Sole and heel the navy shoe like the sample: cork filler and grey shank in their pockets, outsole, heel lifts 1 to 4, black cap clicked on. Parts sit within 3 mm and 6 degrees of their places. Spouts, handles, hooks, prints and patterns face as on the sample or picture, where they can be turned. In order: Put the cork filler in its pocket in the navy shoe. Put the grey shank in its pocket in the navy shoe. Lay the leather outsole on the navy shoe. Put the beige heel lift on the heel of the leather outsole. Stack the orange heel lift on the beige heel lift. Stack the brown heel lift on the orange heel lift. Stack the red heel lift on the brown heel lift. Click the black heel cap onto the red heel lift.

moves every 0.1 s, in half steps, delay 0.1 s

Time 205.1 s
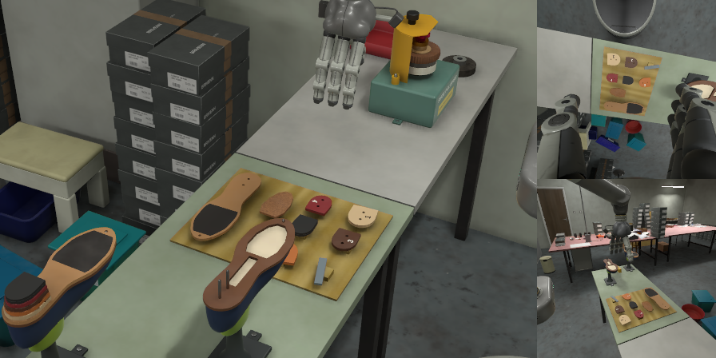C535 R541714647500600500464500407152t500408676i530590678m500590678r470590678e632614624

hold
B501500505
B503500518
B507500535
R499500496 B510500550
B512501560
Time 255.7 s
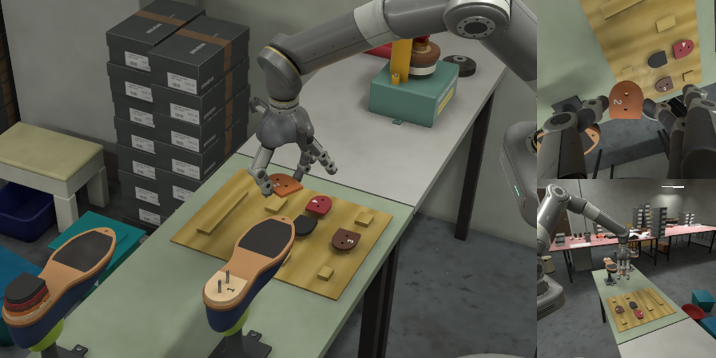C535 R509756618502600503570497572056t500459676i530600675m500538678r470606671e587639579

R469452415500420500500
R468468409498422500500
R466478406498422500500
R465486402500420500500
R464490398500420500500
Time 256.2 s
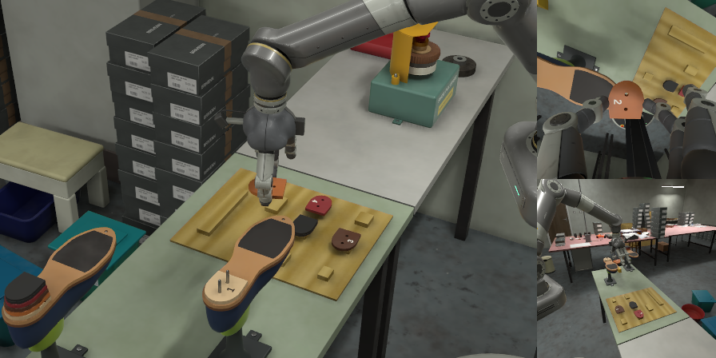C535 R500746593500600503500497600056t500459676i530600675m500538678r470606672e589637578

R465496394500422500500
R463500392498422500500
R459502389498424500500
R458506386498430500500
R463512392498440500500
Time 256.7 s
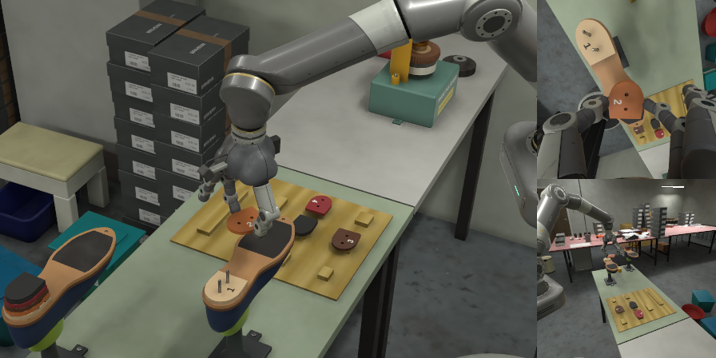C535 R489745563498600503431497573056t500459676i530600675m500538678r470606672e582646574

R467516404500454502500
R474518430500470502500
R486518457498484502500
R493514480
hold
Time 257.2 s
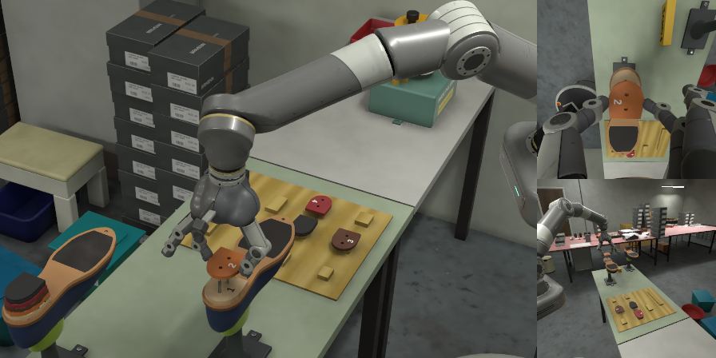C535 R482750543497600502412497547056t500459676i530600675m500538678r470606672e576657569

R500500500
hold
hold
R500502502
R500506502
R500510502
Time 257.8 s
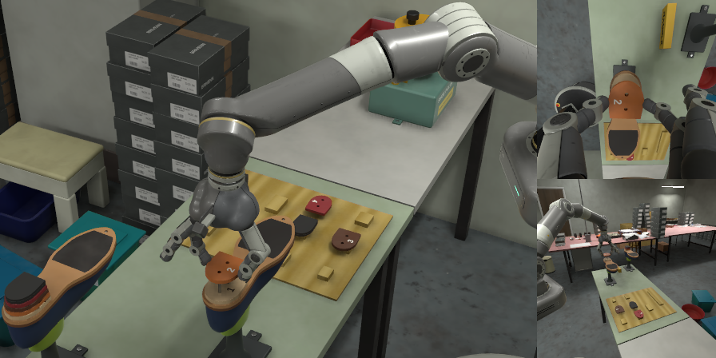C535 R482751542497600501412496547056t500459676i530600675m500538678r470606672e576657569

R500512500
R500512500
R500512500
R500514500
R500518500
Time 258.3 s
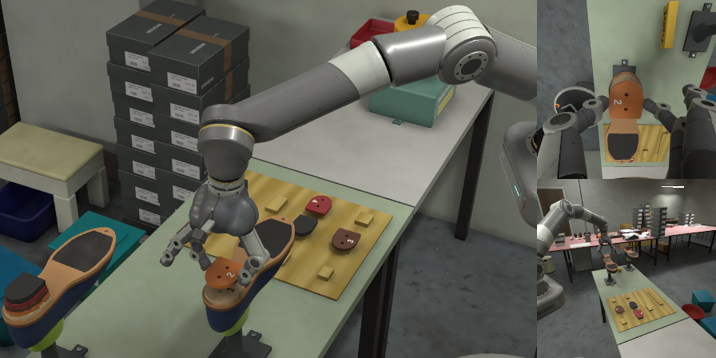C535 R482754542497600502412497547056t500459676i530600675m500538678r470606672e575658569

R500522500
R500524500
R500518502
R500510502
hold
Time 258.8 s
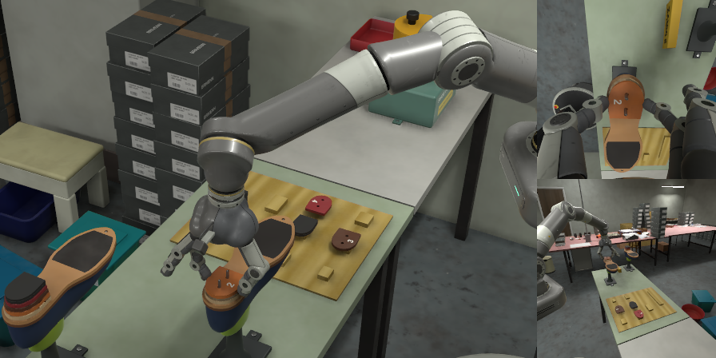C535 R482760542497600501412497547055t500459676i530600675m500537678r470606672e574660568

hold
R500500500
hold
Rt500507499m500491499
Rt500502500m500497500
R500498500t500499500m500501500
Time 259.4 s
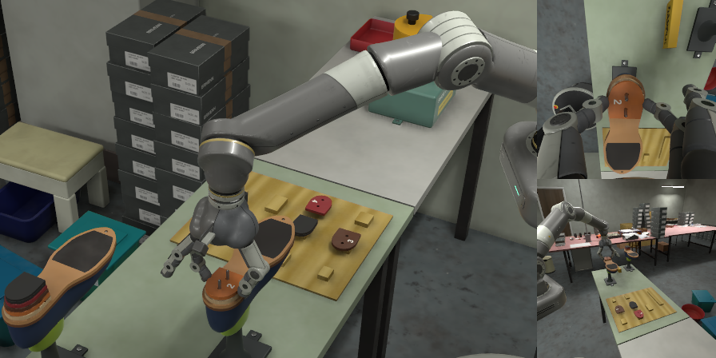C535 R482760542497600501412497547056t500459676i530600675m500538678r470606672e574660568

Rt500498500m500502500
R500496500t500496500m500503500
R500488500t500496500m500503500
R501476504i500502499m500503500r500501499
R511460518i500513492m500503500r500510493e515472505
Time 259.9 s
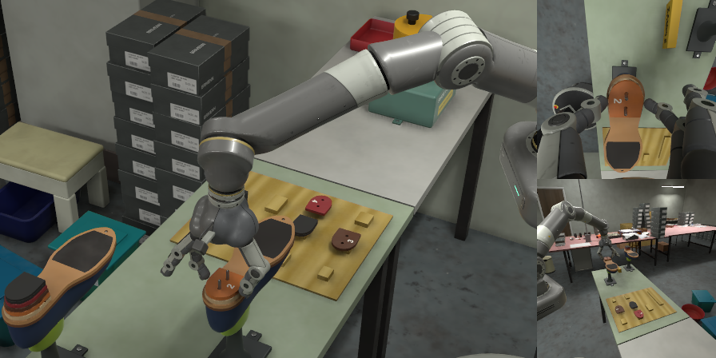C535 R482758542497600501412497547064t500455676i530600675m500542678r470606672e575659569

R526450537i500514491r500514490e529450509
R545460563i500513491r500514489
R561480588500498498500i500512491r500508494
R567496602i500511491r500505496
R567502602r500505496
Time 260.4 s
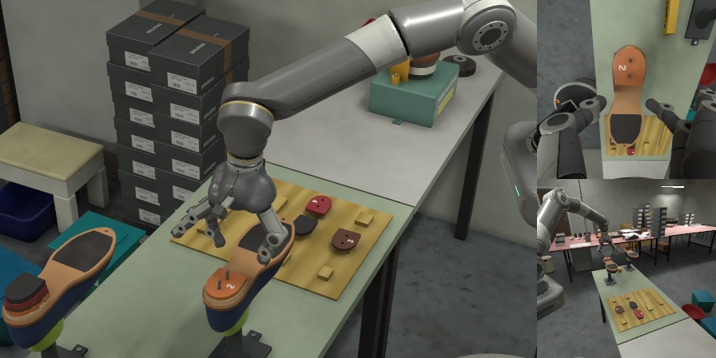C535 R493749559497600501411497546067t500454676i530618662m500544678r470620661e586640576

R569508600i500504496
R567512600i500502498r500502498
R567518600
R565522599500498498500
R565526597
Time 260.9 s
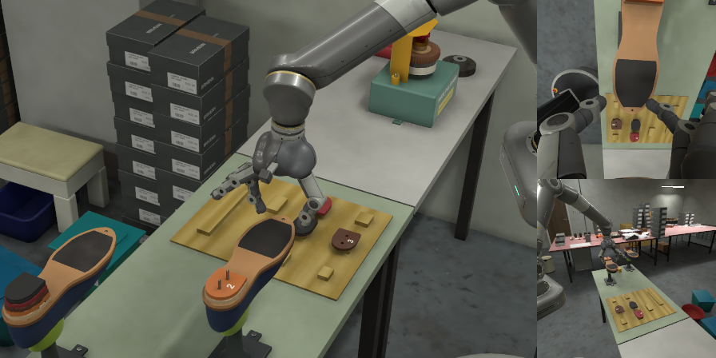C535 R514753589497600501411497546067t500454676i530624657m500544678r470625657e597627589

R565530597
R564538595
R562544593
R561550588
R557558586502498500500
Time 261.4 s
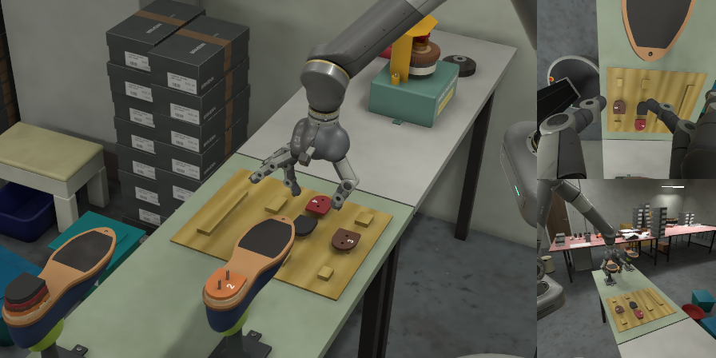C535 R530763613497600501411497545067t500454676i530624657m500544678r470625657e599624600

R554568581
R551576576
R545588567
R539596556500500500500
R529600542
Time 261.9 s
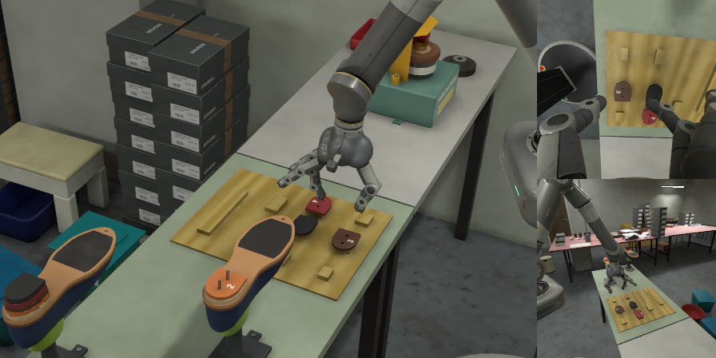C535 R544787635498600501410497544067t500454676i530624657m500544678r470625657e587631613

R517594528
R508574514
R503550505
R502526500
R500510498
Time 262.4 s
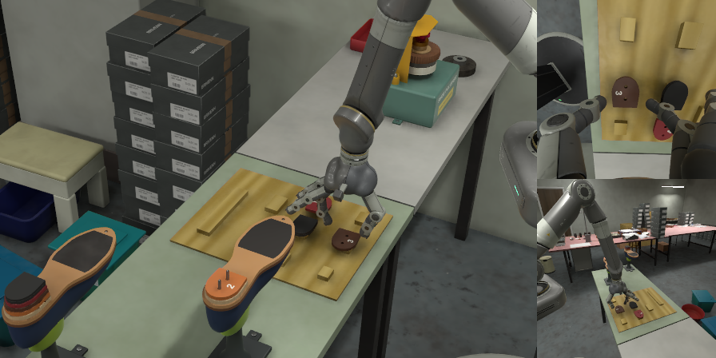C535 R547805639498600501410497544067t500454676i530624657m500544678r470625657e576642623

R500502500
hold
R500500500500498500500
hold
hold
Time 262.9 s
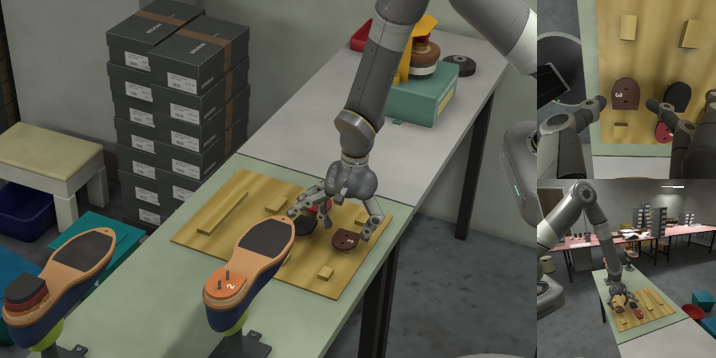C535 R547806639497600501410497544067t500454676i530624657m500544678r470625657e576643623

R500506500
R500516500
R500524500
R500528500
R500520500
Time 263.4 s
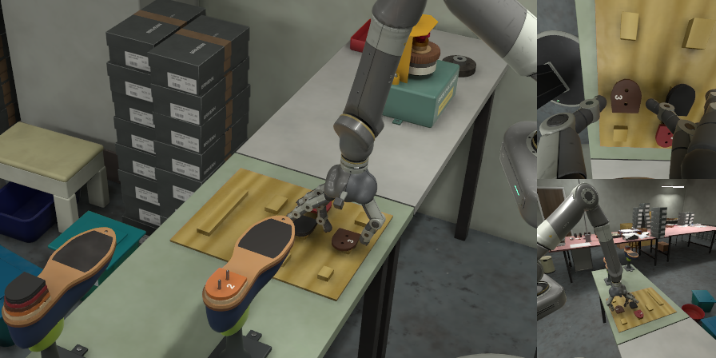C535 R547810639497600501410497544067t500454676i530624657m500544678r470625657e573646625

R500510500
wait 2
R500500500
hold
Rt500504500m500496500
Rt500505500m500495500
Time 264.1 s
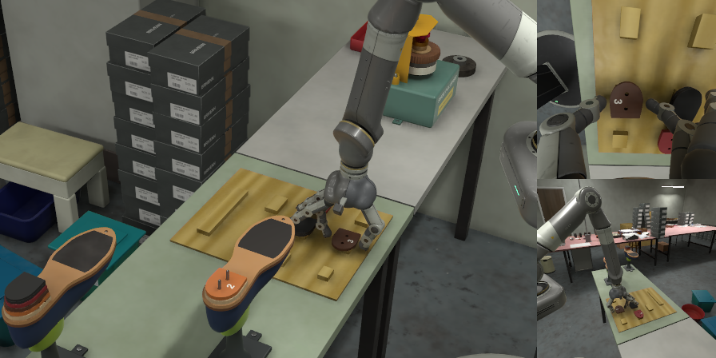C535 R547812639497600501410497544066t500454676i530624657m500543678r470625657e572647626

Rt500505500m500495500
Rt500505500m500495500
Rt500505500m500495500
Rt500505500m500495500
Rt500502499m500497499
Rt500504499i500497503m500492498r500496503
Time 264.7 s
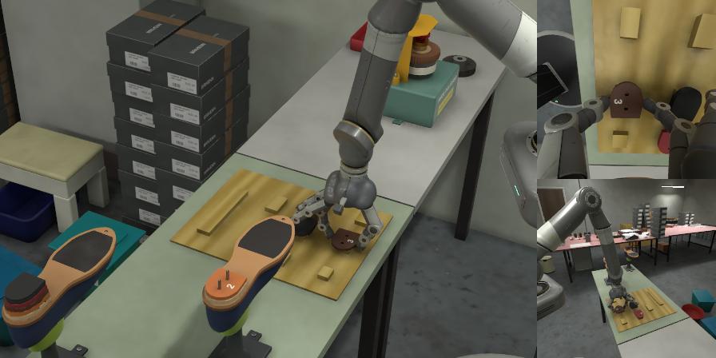C535 R547812639497600501410497544054t500460676i530624657m500537678r470625657e572647626

Rt500507498i500493506m500488497r500493506
Ri500493506m500488497r500493506
R500498500t500508499i500492506m500488498r500492506
R500486500i500492506r500492506
R500470500i500492506r500492506
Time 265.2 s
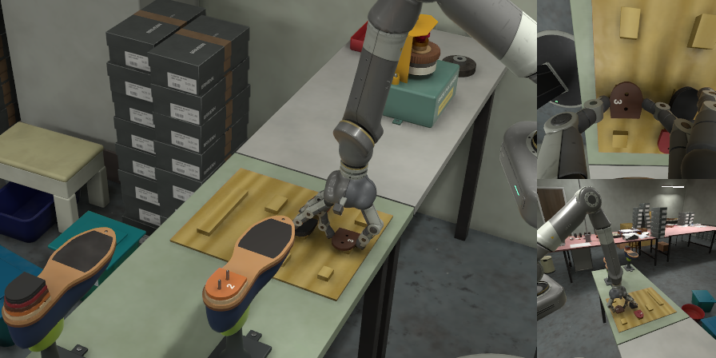C535 R547811639497600501410497544052t500461676i530614665m500536678r470614666e573646625

R500442498i500492505r500492505
R497416493i500492505r500492505
R489398484i500492505r500492505
R479390470i500492504r500492504
R468390453
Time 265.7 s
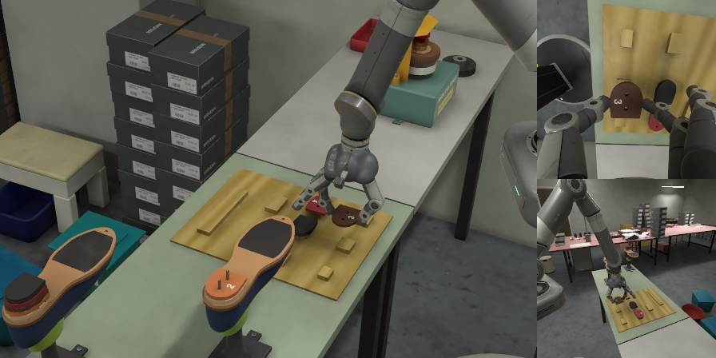C535 R544784634497600501410496544052t500461676i530600674m500536678r470600674e588631614

R460398442
R454410430500502498500i500495502r500496502
R447420423
R441430414e523492451
R437438409
